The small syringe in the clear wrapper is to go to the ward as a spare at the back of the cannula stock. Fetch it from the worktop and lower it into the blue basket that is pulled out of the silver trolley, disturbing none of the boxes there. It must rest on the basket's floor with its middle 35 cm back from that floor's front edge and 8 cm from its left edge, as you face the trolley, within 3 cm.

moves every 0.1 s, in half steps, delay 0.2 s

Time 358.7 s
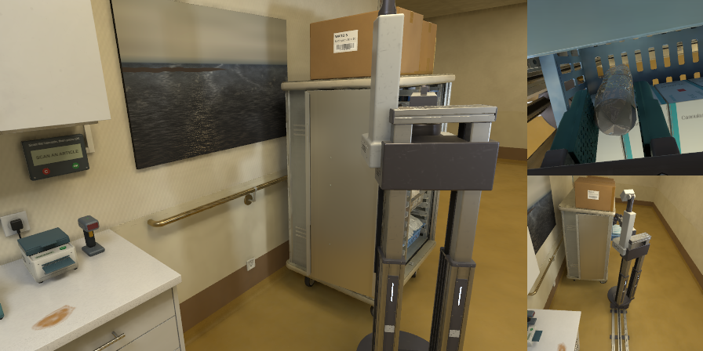C516 R691578703473593525569500573033e694532669

R496506502494500492500
R498502501495500496500
hold
hold
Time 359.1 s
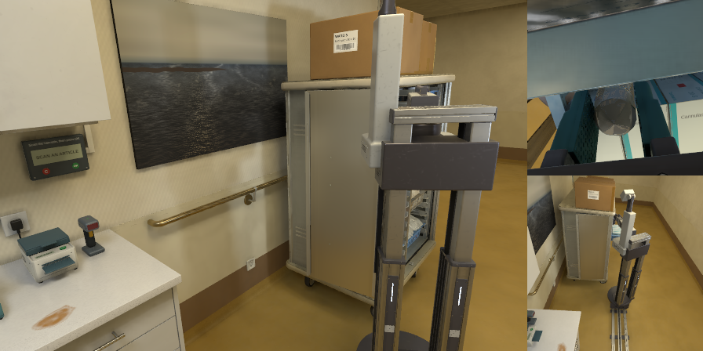C516 R690579704481596518569500573033e691532672

hold
R500502500
R500508500e501510497
R500522500e501522497
R500538500e500536500
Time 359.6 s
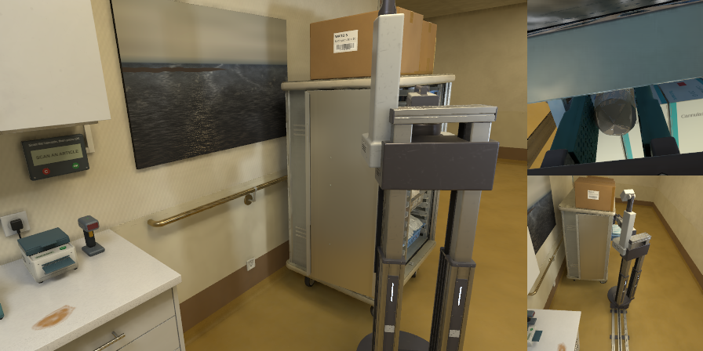C516 R690579704481597517569500573033e691533672

R500554500e498546501
R500564500e496550502
R500564500e498550501
R500562500e500550500
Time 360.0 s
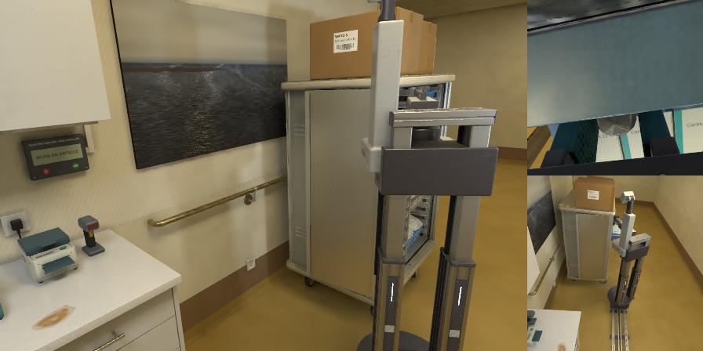C516 R690587704482597517569500573033e690541673

R500560500e500550500
R500560500e500550500
R500562500e500550500
R500558500e501550497
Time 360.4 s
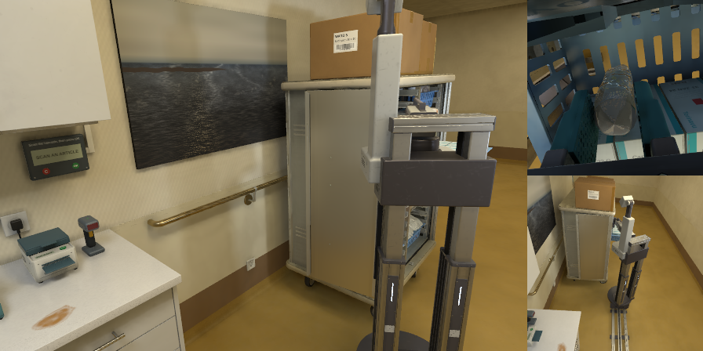C516 R690597704482597517569500573033e690551673

R500548500e503548496
R500530500e503532496
hold
hold
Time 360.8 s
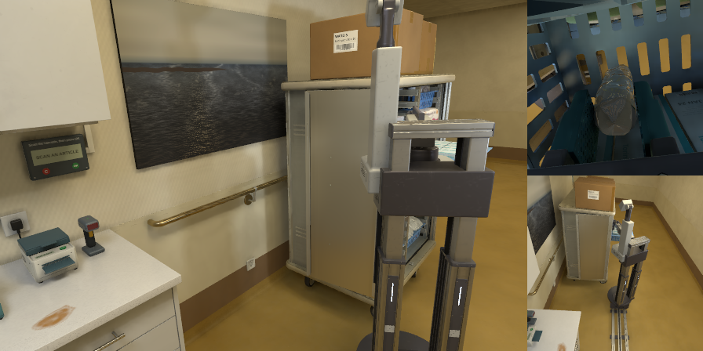C516 R690606704481597517569500573034e691560672

R500500500500500500524
hold
hold
hold
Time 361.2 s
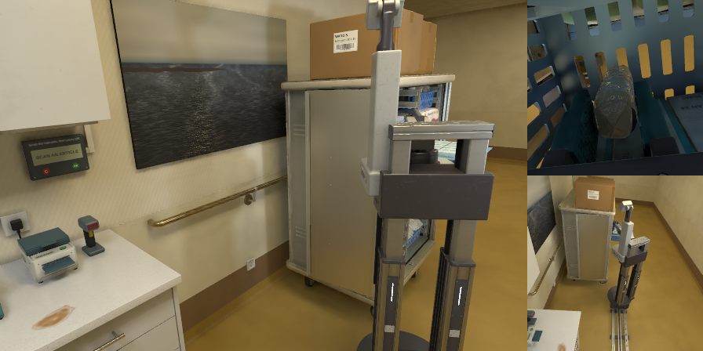C516 R690607704481597518569500573033e691560672

hold
hold
hold
hold
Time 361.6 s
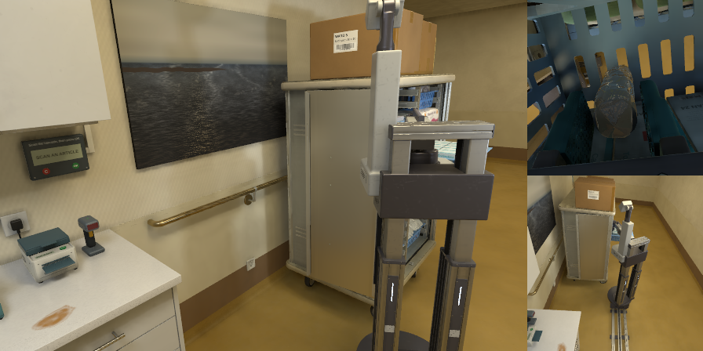C516 R690607704481597518569500573051e691560672

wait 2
R500498500
R500488500e501488502
R500470500e501470502
R500452500e502456499
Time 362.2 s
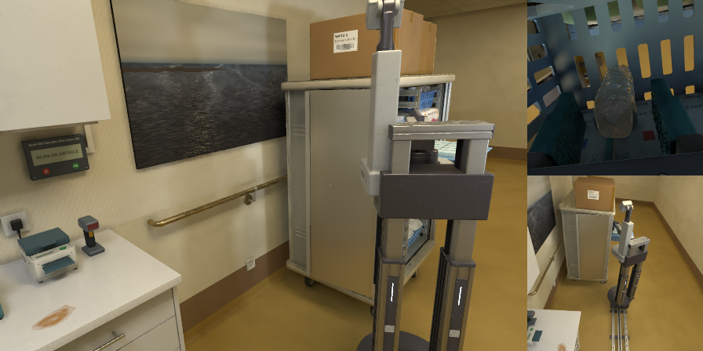C516 R690607704481597518569500573057e691559672

R500442500e502450499
R500440500e502450499
R500446500e500450500
R500456500e499456503
